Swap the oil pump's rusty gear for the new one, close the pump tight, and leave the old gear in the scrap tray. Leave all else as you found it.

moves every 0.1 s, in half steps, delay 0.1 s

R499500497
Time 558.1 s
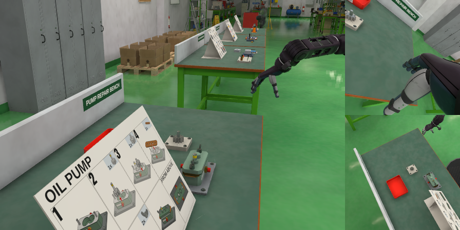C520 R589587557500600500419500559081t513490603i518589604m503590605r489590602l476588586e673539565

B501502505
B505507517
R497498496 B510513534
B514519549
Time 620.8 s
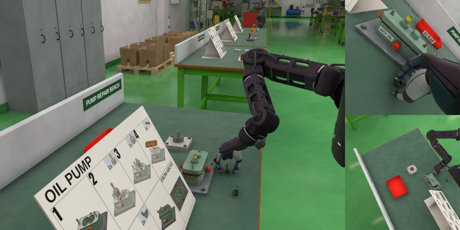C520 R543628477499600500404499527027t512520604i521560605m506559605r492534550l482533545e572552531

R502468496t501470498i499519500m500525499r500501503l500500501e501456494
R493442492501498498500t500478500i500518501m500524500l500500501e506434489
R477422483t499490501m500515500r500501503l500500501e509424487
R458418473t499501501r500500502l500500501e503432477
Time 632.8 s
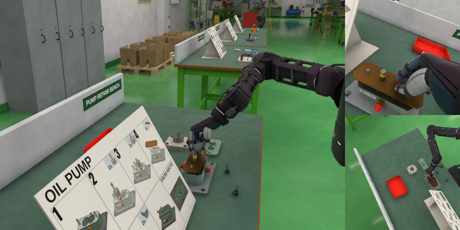C520 R517611476486591461404496526004t511530604i521546606m505547605r492534549l482533544e583556541

R501474498i497490496r500501498l500501499
R502484496
R502492496
hold
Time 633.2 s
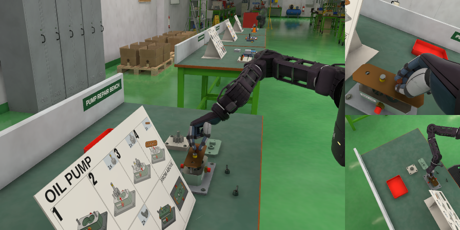C520 R517607476486591460404496526004t511531604i521546606m505548605r492535547l482534543e584554542

hold
R501486498
R502474496502500501500
R502468496
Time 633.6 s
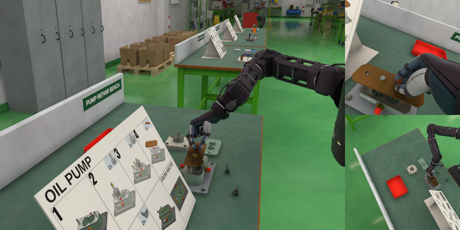C520 R517605476486591461404496526004t510531604i521546606m505548605r492535547l482534543e584554542

R504468502t505516495r500501499l500501500
R515476531
R527486563500502500500e562492536
R537496586500504500500e586500547
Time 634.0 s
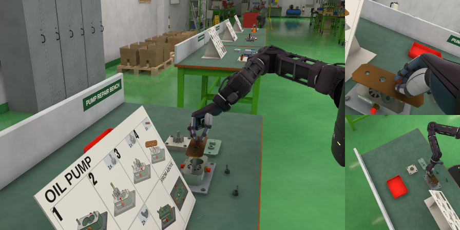C520 R519600480485591461404496526003t510531604i521546606m505548605r492536547l482535543e587551544

R543504596500504500500e595506543
R543510601500504500500t506515494i497489495m500493496
R542516598
R539526592500502500500
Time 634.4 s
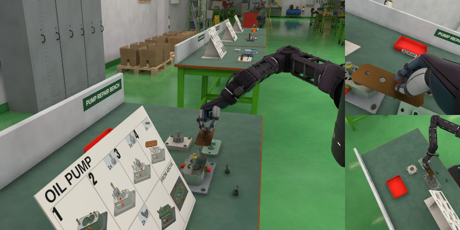C520 R528602501484591462405496529003t511531604i521546606m505548605r492536547l481535543e607552553

R534536580
R522540553
R508536518
R502522501
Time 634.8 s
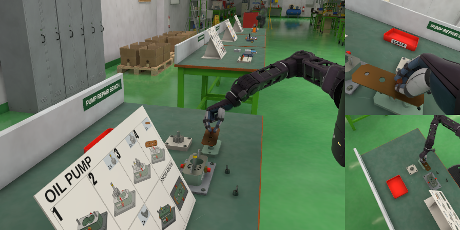C520 R534610516484591462405496530004t511531604i521546605m506548605r492536547l481535543e622557556

hold
hold
R501496498t507516494m499493497
hold
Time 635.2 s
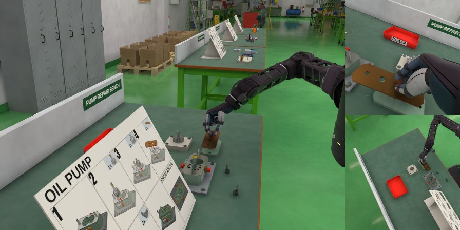C520 R534612516484591462405496530004t511531604i521546605m506548605r492536547l481535543e622558556

hold
R499496497
hold
R499496497
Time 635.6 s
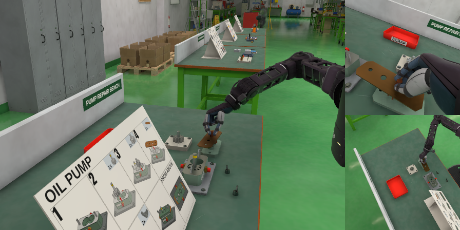C520 R534612516484591462405496530004t513531604i521546606m505547605r492536547l481535543e622558556

hold
hold
hold
R501498498504500502500t503516494i496488495
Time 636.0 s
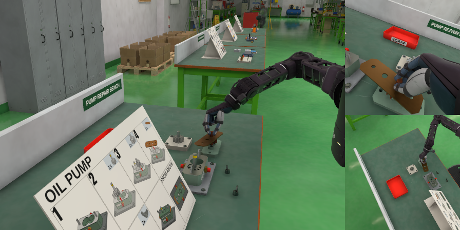C520 R533612516484591462405496530003t514531605i521546605m505547604r492536547l481535543e622558556

R504500497505500503500
R504500497507500504500
R504502497509500505500
R504504497507500504500
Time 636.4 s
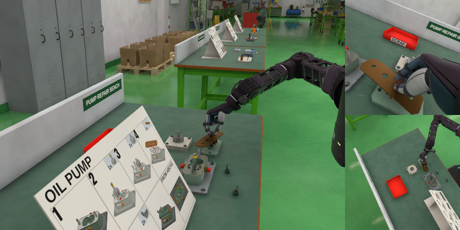C520 R534612516482592466405492530003t513531604i521547606m505547604r492536547l481535543e622559556

R504506497504500502500
R501506498t502516494m500495498
R501508498502500501500
R501510498
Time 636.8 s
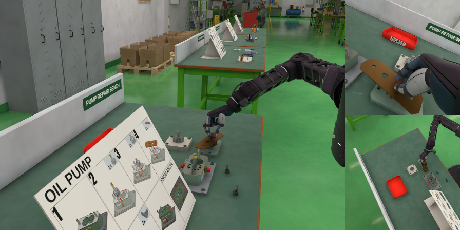C520 R534614516480593468405490529003t513531604i521547606m505547605r492536547l481535543e622559556

R502510496
R501506498
hold
R501500498
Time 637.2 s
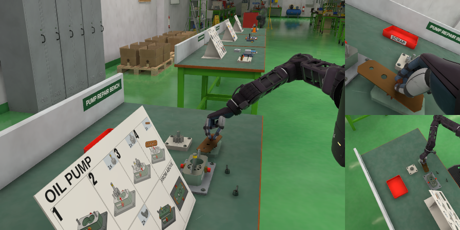C520 R534616516480593469405490529003t512531604i520546605m505547605r492536547l481535543e621560556

hold
hold
R499502497t501508498i498494498m500497499
Rt500501500i500499500m500499500
Rt500498500i500502500m500502500
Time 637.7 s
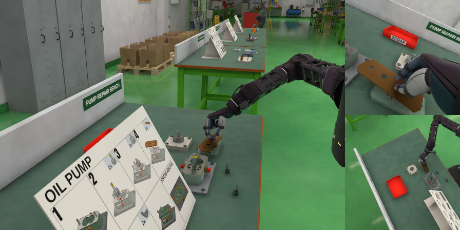C520 R534616516480593469405490529003t512531604i520546605m505548605r492536547l481535543e621560556

Rt500496500i500505500m500505500
Rt500491500i500512500m500510500r500500501l500500501
Rt501491500i500510500r500498505l500500503
Rt501493500m501505500r500499504l500499503
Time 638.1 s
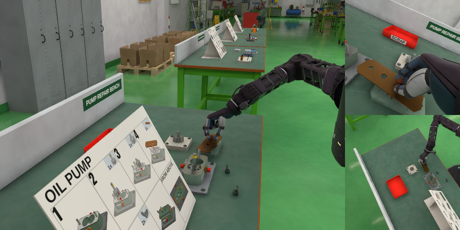C520 R534616516480593469405490529015t512526605i520553605m505554605r492536547l481535543e621560556

Ri500502500r500498504l501498505
Rr500499504l500499503
hold
R501488498r500501503l500500501
